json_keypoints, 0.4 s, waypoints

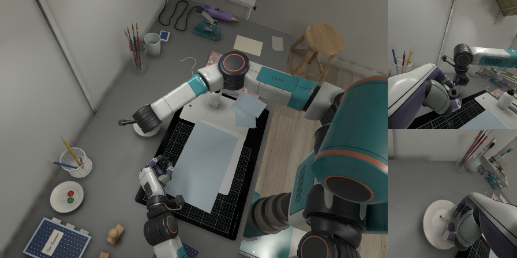R 623 -104 26, -6 9 -99, 31 -94 -10, 1, tips 17 32 104, 18 61 105, 7 34 82, -9 31 75, -18 32 67. L 495 58 145, -11 -87 -48, -95 23 -20, 7, tips 16 -27 122, 15 -65 123, 7 -33 75, -8 -29 68, -17 -31 61. Camera 394 305 945, 6 -44 -89, -93 -34 11
{"right": {"points": [630.4, -114.1, 145.4, 619.7, -94.0, 27.1, 626.2, -113.6, 25.0], "thumb": [17.4, 32.1, 104.1], "index": [18.4, 61.3, 104.5], "middle": [6.7, 34.5, 82.4], "ring": [-8.7, 30.7, 74.7], "little": [-17.7, 31.7, 66.7]}, "left": {"points": [508.2, 161.9, 203.0, 482.2, 60.8, 142.2, 507.9, 54.6, 147.5], "thumb": [15.9, -27.4, 121.8], "index": [15.3, -65.4, 122.5], "middle": [7.0, -33.4, 75.1], "ring": [-7.9, -29.2, 67.5], "little": [-17.3, -31.0, 60.6]}}

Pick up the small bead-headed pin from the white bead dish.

{"right": {"points": [625.4, -113.6, 148.0, 612.3, -92.9, 30.1, 618.0, -111.9, 27.8], "thumb": [17.5, 33.7, 104.3], "index": [18.6, 61.7, 104.2], "middle": [6.2, 36.0, 86.8], "ring": [-8.7, 31.7, 77.7], "little": [-17.8, 31.9, 70.2]}, "left": {"points": [507.4, 162.4, 202.7, 484.9, 60.5, 142.6, 504.0, 55.9, 146.5], "thumb": [16.7, -32.4, 120.5], "index": [16.5, -59.2, 121.5], "middle": [7.0, -33.5, 75.1], "ring": [-8.1, -29.1, 66.2], "little": [-16.4, -31.5, 61.7]}}
